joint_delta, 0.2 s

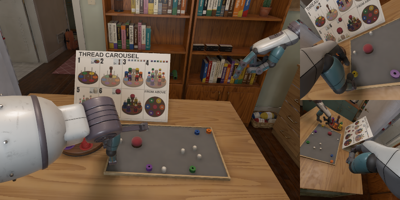R joints 131 53 -74 86 111 -78 -32, 802 -261 251, 0 0 -100, 39 92 0, 0, tips 44 96 117, 40 136 150, 8 50 80. L joints 144 67 -112 131 54 -72 80, 664 268 49, 1 0 -100, -99 -16 -1, 15, tips 24 -33 134, 26 -83 135, 9 -54 93. Torso joints 275. Camera 181 204 530, 86 -10 -50, -10 -99 3

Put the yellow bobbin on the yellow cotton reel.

Rt500500500i500500500m500499500 L492502499500492508503501t500501499i500500500m500500500
